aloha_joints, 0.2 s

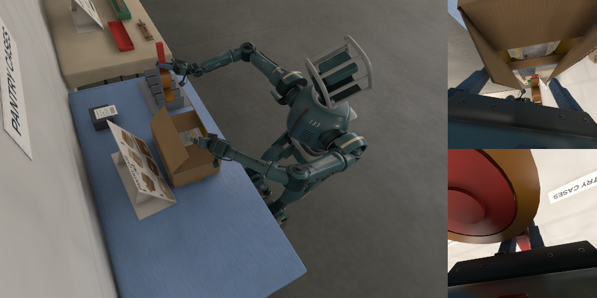R joints 104 83 -119 81 -80 -34 9, 593 -587 380, 94 -10 33, 1 97 25, 22. L joints 99 7 -102 64 138 -47 107, 540 -147 259, -1 -75 -66, 92 -27 29, 110. Torso joints 365. Base. Camera 889 517 1240, -34 -48 -81, -89 45 11
[1.719, 0.118, -1.773, 1.120, 2.402, -0.824, 1.864, 1.00, 1.819, 1.442, -2.075, 1.418, -1.391, -0.586, 0.161, 0.20, 0.365, 0.000, 0.000, 0.000]

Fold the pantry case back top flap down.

[1.650, 0.020, -1.716, 0.863, 2.401, -0.940, 1.706, 1.00, 1.781, 1.430, -2.085, 1.417, -1.378, -0.636, 0.155, 0.00, 0.365, 0.000, 0.000, 0.000]
